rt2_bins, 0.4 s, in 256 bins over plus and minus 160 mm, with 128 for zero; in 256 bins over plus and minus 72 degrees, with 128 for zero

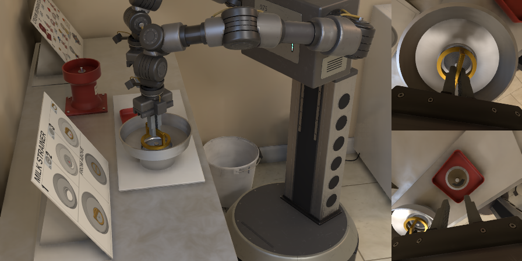R 536 -190 170, 0 0 -100, -81 -58 0, 32. L 622 13 113, 0 0 -100, -100 -6 0, 8. Base. Camera 1366 1264 1006, -49 -69 -53, -81 59 -2

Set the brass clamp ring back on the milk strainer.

0 128 128 128 128 128 128 182 128 128 113 128 128 128 255 128 128 128
